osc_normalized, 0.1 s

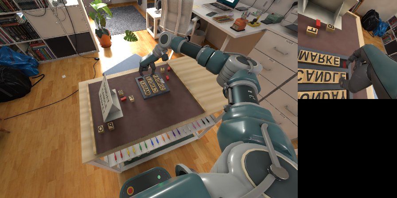R 613 -209 70, -5 1 -100, 39 92 -1, 22, tips 15 21 124, 15 73 125, 6 44 69, -10 41 61, -22 40 55. Base. Camera 122 -31 550, 54 -21 -81, -36 -93 0

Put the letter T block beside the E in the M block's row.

[0.035, -0.080, 0.009, 0.015, 0.022, -0.220, 0.53, 0.000, 0.000, 0.000, 0.000, 0.000, 0.000, 0.000, 0.000, 0.000, 0.000, 0.000, 0.000, -0.001, -0.001, 0.008, 0.000, 0.000, 0.000]
